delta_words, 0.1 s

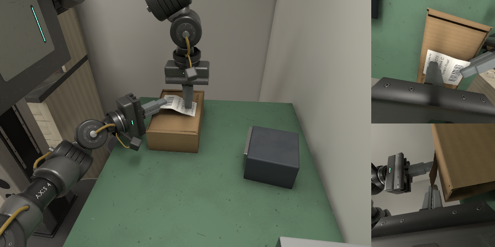R -80 382 585, 79 0 61, 0 100 0, 0. L -5 385 586, 0 100 0, -99 0 13, 0. Base. Camera 474, -2 61 79, 100 3 0

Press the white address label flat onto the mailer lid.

R up 1 open 13 L down 11 tipaway 0 B500500500
